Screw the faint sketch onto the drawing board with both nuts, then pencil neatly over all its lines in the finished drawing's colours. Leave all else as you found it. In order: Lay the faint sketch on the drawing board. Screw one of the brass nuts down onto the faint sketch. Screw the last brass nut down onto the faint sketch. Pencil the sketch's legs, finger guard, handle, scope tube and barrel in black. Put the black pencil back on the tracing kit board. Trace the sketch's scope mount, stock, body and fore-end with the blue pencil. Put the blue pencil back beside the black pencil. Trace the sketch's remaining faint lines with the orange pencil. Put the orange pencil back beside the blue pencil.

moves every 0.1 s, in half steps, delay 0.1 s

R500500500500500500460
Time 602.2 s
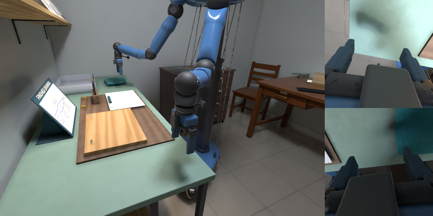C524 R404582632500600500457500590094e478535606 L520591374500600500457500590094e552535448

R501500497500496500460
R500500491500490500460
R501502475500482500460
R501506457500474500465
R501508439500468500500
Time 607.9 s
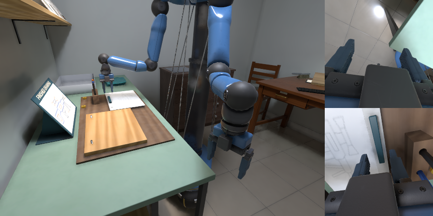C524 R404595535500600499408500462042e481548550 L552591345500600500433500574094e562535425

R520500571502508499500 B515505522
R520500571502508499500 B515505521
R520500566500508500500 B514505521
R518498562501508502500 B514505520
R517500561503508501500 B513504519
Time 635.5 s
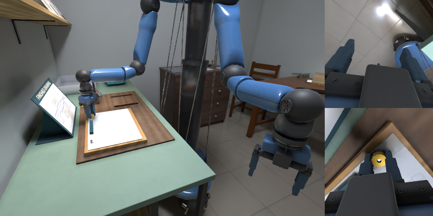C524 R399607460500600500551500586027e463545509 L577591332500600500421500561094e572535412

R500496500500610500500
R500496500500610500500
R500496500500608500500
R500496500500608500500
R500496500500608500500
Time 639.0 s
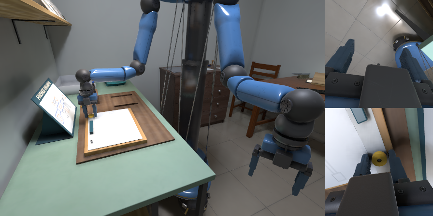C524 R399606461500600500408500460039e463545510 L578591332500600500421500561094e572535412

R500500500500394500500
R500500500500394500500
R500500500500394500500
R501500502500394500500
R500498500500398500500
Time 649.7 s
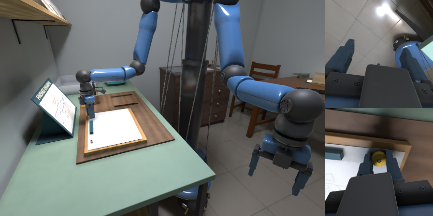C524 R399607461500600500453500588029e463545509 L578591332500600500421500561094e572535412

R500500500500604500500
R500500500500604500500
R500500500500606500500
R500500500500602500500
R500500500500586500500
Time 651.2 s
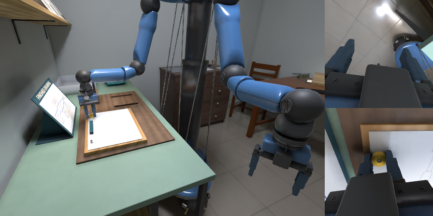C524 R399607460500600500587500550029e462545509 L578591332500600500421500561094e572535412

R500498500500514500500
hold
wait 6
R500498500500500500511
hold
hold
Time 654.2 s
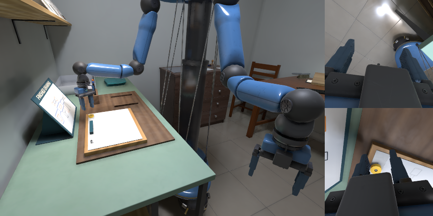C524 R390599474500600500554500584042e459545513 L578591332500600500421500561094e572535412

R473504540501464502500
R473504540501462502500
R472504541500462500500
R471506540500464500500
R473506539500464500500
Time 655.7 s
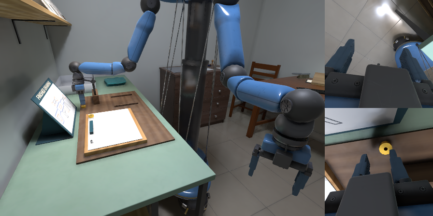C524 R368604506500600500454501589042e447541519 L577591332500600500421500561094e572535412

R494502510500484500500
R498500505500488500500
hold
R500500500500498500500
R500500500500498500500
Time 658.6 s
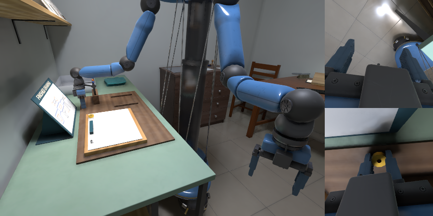C524 R367613508500600500452500588027e445541520 L578591332500600500421500561094e572535412

R504472491500494500500
R515468472500484500500
R527468451500474500500
R537470432500468500500
R543474417500464500500
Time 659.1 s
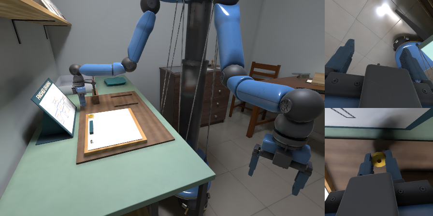C524 R372605497500600500437500578027e450543517 L578591332500600500421500561094e572535412

R545480412500464500500
R549484410499464498500
R549484408499462498500
R549486406499462498500
R549488406500464500500
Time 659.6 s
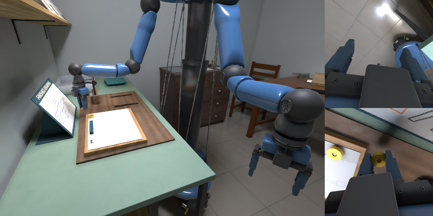C524 R385601472500600500414500551027e456544510 L577591332500600500421500561094e572535412

R550488405500464500500
R550488405499462498500
R550490405499462498500
R550492405498464501500
R550494405498464501500
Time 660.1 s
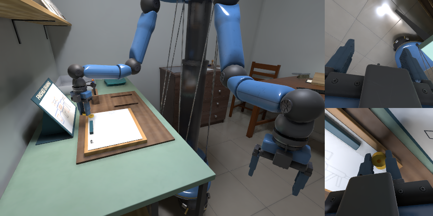C524 R399598446500600501402500518027e457542501 L578591332500600500421500561094e572535412

R549492408499462498500
R549494408499462498500
R548496408498464501500
R547496411498464501500
R546496414499462498500
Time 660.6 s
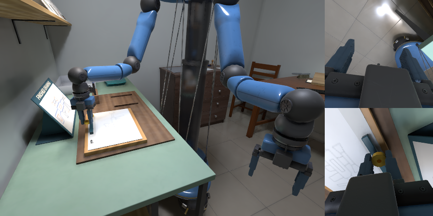C524 R412597420500600500402500483027e457536487 L577591332500600500421500561094e572535412

R545496417499462498500
R542496423500464500500
R535498433498466501500
R527500451498470501500
R518500469500476500500
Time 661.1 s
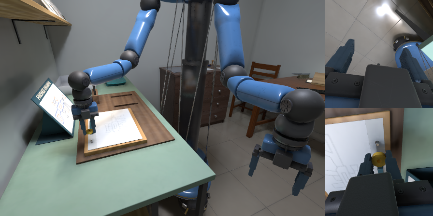C524 R423597401500600500413500451027e457527472 L578591332500600500421500561094e572535412

R509498482500484500500
R503498492499490498500
R502500499499492498500
hold
hold
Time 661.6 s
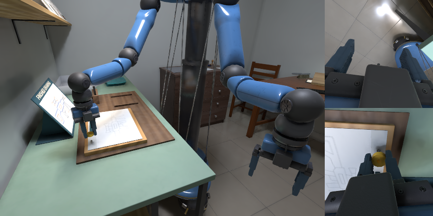C524 R424597398500600500418500442027e457525470 L578591332500600500421500561094e572535412

hold
R498516505
R494530510
R496532509
R497524504
R498518501
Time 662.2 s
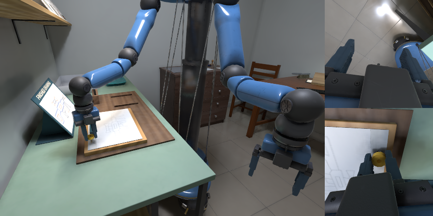C524 R423603400501600500418501443027e457525469 L578591332500600500421500561094e572535412

R498514501
R501512502
R500510500
hold
hold
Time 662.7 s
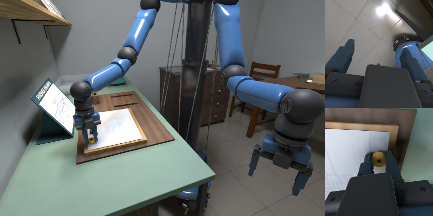C524 R423606400500600500418500443027e456524468 L578591332500600500421500561094e572535412

hold
R500502500500516500500
R500502500499538503500
R500502500501568502500
R500502500500592500500
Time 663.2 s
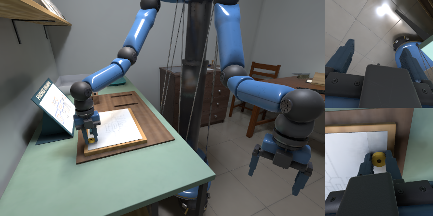C524 R423606400500600500408500460027e456524468 L578591332500600500421500561094e572535412

R500502500500600500500
R500502500500602500500
R500502500500604500500
R502502499500604500500
R502502499500604500500
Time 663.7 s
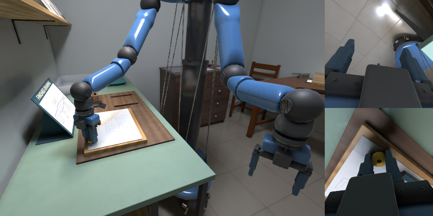C524 R423606400500600501414500551027e456523468 L578591332500600500421500561094e572535412

R502502499500604500500
R502502499500604500500
R502502499500604500500
R502502499500604500500
R502502499500604500500
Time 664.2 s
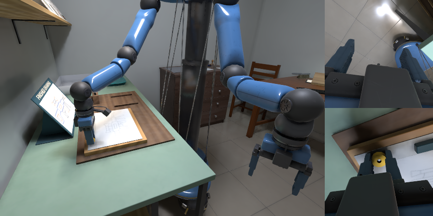C524 R423606400500600500494500600027e456523468 L577590332500600500421500561094e572535412

R502502499500604500500
R502502499500604500500
R502502499500604500500
R504502498500604500500
R503502496500604500500
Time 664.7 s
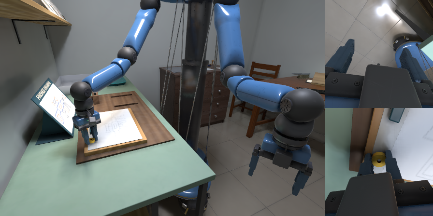C524 R423606400500600500579500561027e456524469 L578590332500600500421500561094e572535412

R501502497500600500500
R501502497500584500500
R501502497500566500512
R501502497500544500500
R501502497500522500500
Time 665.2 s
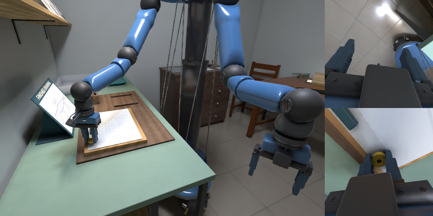C524 R423606400500600500599500486036e456524469 L578591332500600500421500561094e572535412

R500498500500504500500
R500496500500488500500
R501498502500468500500
R501498502500446500500
R501498502500422500500
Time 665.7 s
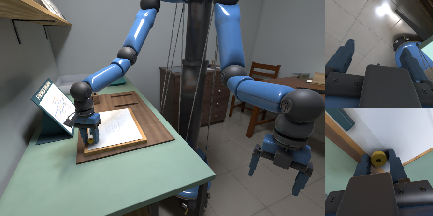C524 R423606400500600500600500500039e456524469 L578591332500600500421500561094e572535412

R500500500500404500500
R500500500500396500500
R500498500500394500500
R500500500500394500500
R500500500500394500500
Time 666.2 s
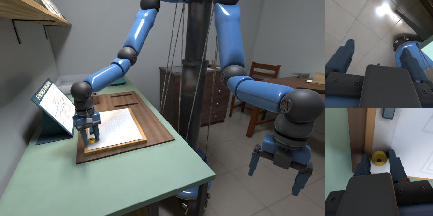C524 R423606400500600500561500579039e456524469 L578591332500600500421500561094e572535412

R500498500500394500500
R500498500500394500500
R500500500500396500500
R499500503500396500500
R499500503500394500500
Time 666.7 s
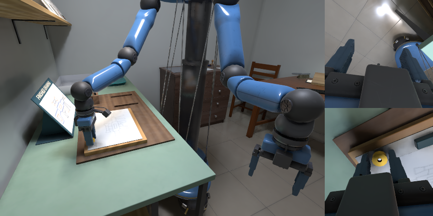C524 R423606400500600500466500594039e456524469 L578591332500600500421500561094e572535412

R500500500500394500500
R500500500502394499500
R500500500502394499500
R500498500500394500500
R500498500500394500500
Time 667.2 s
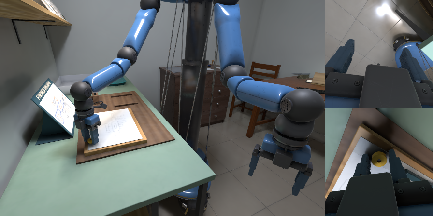C524 R423606400500600500402500522039e456524469 L578591332500600500421500561094e572535412

R501500502500394500500
R500500500500394500500
R500500500500394500500
R500498500500394500500
R500498500500396500500
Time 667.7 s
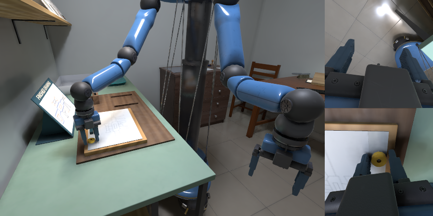C524 R423606400500600500429500430039e456524469 L578591332500600500421500561094e572535412

R500500500500396500500
R500500500500394500500
R501500502500394500500
R500498500500394500500
R500500500499398498500
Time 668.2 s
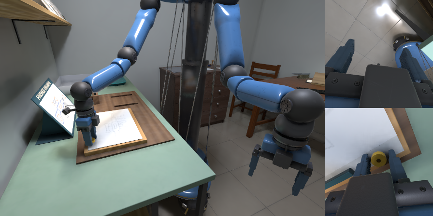C524 R423606400500600500530500405039e456524469 L578591332500600500421500561094e572535412

R500500500499414498500
R501500502500434500480
R500498500498458501500
R500498500500478500500
R500500500500490500500
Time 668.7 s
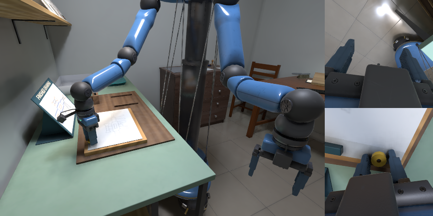C524 R423606400500600500574500433029e456524469 L578591332500600500421500561094e572535412

hold
hold
hold
hold
R500500500500518500500
R500500500500540500500
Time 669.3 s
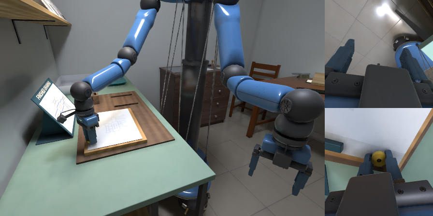C524 R423606400500600500572500431028e456524469 L577591332500600500421500561094e572535412

R501500502500570500500
R501500502500594500500
R502500499500606500500
R502500499500608500500
R502500499500608500500
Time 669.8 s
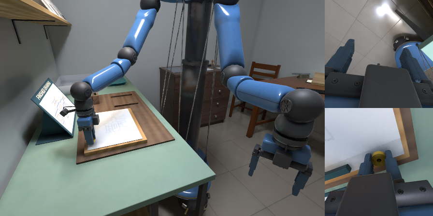C524 R423606400500600500496500400027e456524469 L577591332500600500421500561094e572535412

R502500499500608500500
R502500499500608500500
R502500499500608500500
R502500499500608500500
R502500499500608500500
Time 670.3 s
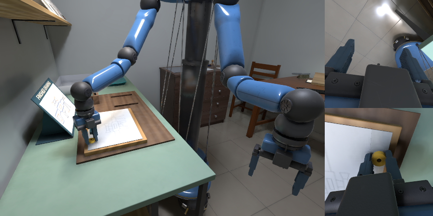C524 R423606400500600500413500452027e456524469 L577591332500600500421500561094e572535412

R502500499500608500500
R501500497500608500500
R501500497500608500500
R499500498500608500500
R499500498500608500500
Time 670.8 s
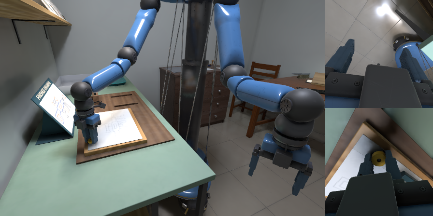C524 R423606400500600500413500549027e456524469 L578590332500600500421500561094e572535412

R499500498500608500500
R499500498500608500500
R499500498500608500500
R499500498500608500500
R499500498500610500500
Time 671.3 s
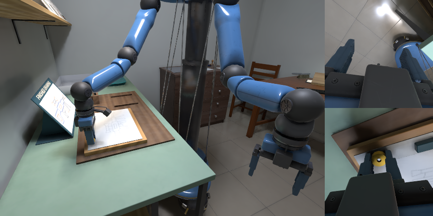C524 R423606400500600500496500600027e456524469 L578591332500600500421500561094e572535412

R500500500500610500500
R500500500500608500500
R500500500500608500500
R500500500500608500500
R500500500500608500500
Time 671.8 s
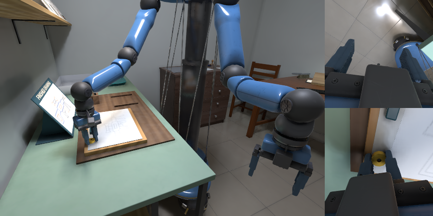C524 R423606400500600500589500546027e456524469 L578591332500600500421500561094e572535412

R500500500500606500500
R500500500500588500500
R500500500500566500512
R500500500500542500500
R501500502500522500500
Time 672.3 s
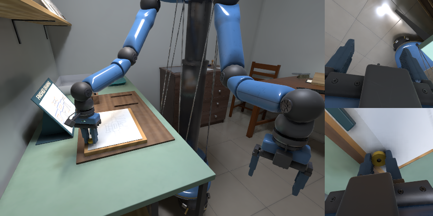C524 R423607400500600500599500484035e456524469 L578591332500600500421500561094e572535412

R501500502500504500500
R500498500500488500500
R500498500500466500500
R500500500500446500500
R500500500500422500500
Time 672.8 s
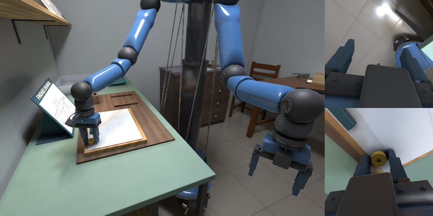C524 R423607400500600500600500506039e456524469 L578591332500600500421500561094e572535412

R500498500500404500500
R500498500500396500500
R501500502500394500500
R500500500500394500500
R500500500500394500500
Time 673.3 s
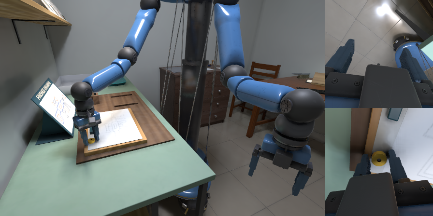C524 R423607400500600500552500585039e456524469 L578591332500600500421500561094e572535412

R500498500500396500500
R499500503500396500500
R498500501500394500500
R500500500500394500500
R500498500500394500500
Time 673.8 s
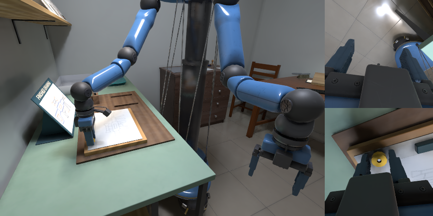C524 R423607400500600500457500590039e456524469 L578591332500600500421500561094e572535412

R501500502500394500500
R500500500500394500500
R500500500501394502500
R500498500501396502500
R501498502500396500500
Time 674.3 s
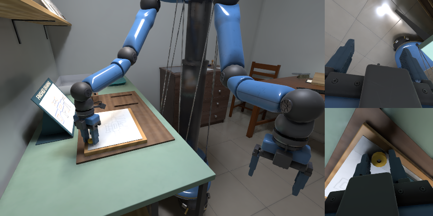C524 R423607400500600500401500512039e456524469 L578591332500600500421500561094e572535412

R500498500500394500500
R500500500500394500500
R500500500500394500500
R500500500500394500500
R500500500500394500500
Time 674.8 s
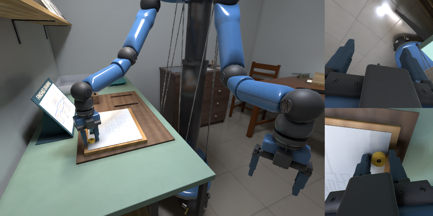C524 R423607400500600500436500423039e456524469 L578591332500600500421500561094e572535412

R500498500500394500500
R501498502500394500500
R501500502500396500500
R500500500500396500500
R500498500500398500500
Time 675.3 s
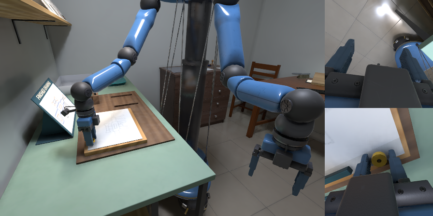C524 R423607400500600500530500405039e456524469 L578591332500600500421500561094e572535412

R500500500500412500500
R500500500500434500480
R500498500500458500500
R500498500500478500500
R501500502500492500500
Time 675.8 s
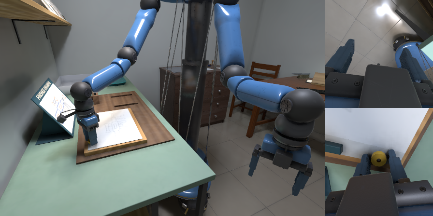C524 R423606400500600500575500434034e456524468 L578591332500600500421500561094e572535412

hold
hold
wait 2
R500500500500516500500
R500500500500538500500
R500500500500570500500
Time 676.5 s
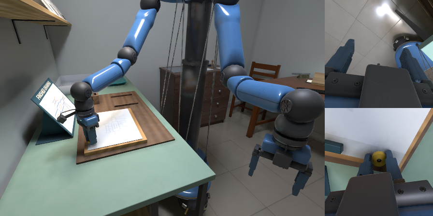C524 R423606400500600500570500428028e456524469 L578591332500600500421500561094e572535412

R500500500500596500500
R500500500500606500500
R500500500500606500500
R500500500500608500500
R500500500500608500500
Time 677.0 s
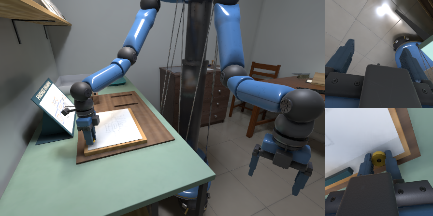C524 R423607400500600500486500401027e456524469 L578591332500600500421500561094e572535412

R502500499500608500490
R502500499500608500500
R500500500500608500500
R500500500500608500500
R500500500500608500500
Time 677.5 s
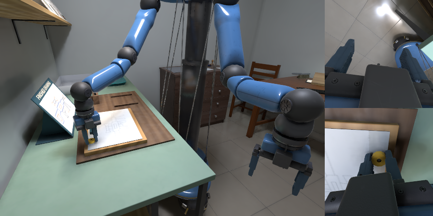C524 R423607400500600500408500460027e456524469 L577591332500600500421500561094e572535412

R500500500500610500500
R500500500500610500500
R500500500500608500500
R500500500500608500500
R500500500500608500500
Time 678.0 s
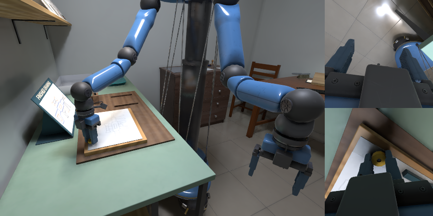C524 R423607400500600500418500558027e456524469 L578591332500600500421500561094e572535412

R500500500500608500500
R500500500500608500500
R500500500500608500500
R500500500502608499500
R500500500502610499500
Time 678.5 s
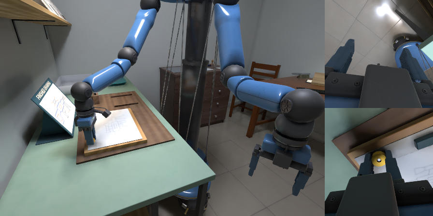C524 R423607400500600500517500599027e456524469 L578591332500600500421500561094e572535412

R500500500500610500500
R500500500500608500500
R500500500500608500500
R500500500500608500500
R500500500500606500500
